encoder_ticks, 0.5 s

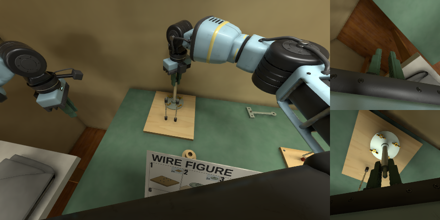R joints 121 17 -94 58 -87 88 -160, 650 -143 151, 0 0 -100, 35 -94 0, 16. L joints 124 49 -95 97 93 -88 -33, 538 281 162, -1 0 -100, -99 -17 1, 17. Torso joints 368. Base. Head -10 52. Camera 202 -13 530, 61 -11 -79, -17 -98 0
3424,2240,980,2702,1057,3047,229,16,3460,2609,962,3148,3105,1045,1670,17,368,0,0,2048,1935,2639

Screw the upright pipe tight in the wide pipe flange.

3423,2240,980,2702,1058,3045,473,0,3460,2609,962,3148,3105,1045,1670,17,368,0,0,2048,1935,2639
